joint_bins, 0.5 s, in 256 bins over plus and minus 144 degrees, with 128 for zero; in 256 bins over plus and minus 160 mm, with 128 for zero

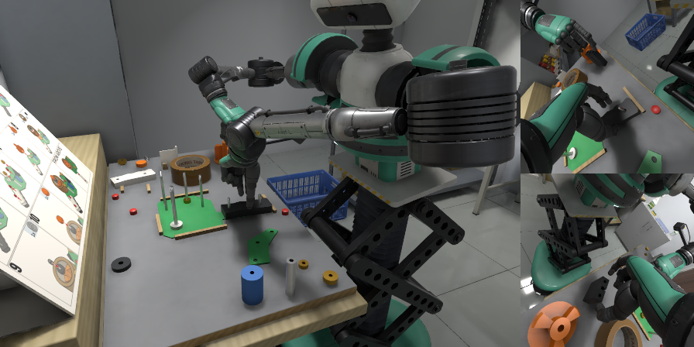R joints 55 76 -41 126 120 -89 -71, 322 -208 100, 0 0 -100, -49 87 0, 43, tips 15 7 118, 15 86 120, 6 44 74, -10 40 66, -22 39 59. L joints 116 44 -113 120 116 -42 -37, 373 8 61, 1 0 -100, 14 99 0, 43, tips 15 -18 124, 24 -76 125, 7 -76 126, -10 -40 66, -22 -39 60. Torso joints 212. Base. Camera 587 643 440, -33 -84 -43, -93 36 -1

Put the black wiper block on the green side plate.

125 128 127 128 126 130 126 114 128 128 128 128 128 128 128 128 128 128 128 128 128 128 128 128 128 128 128 128 128 128 114 128 128 128 128 128 128 128 128 128 128 128 128 128 128 128 128 128 128 128
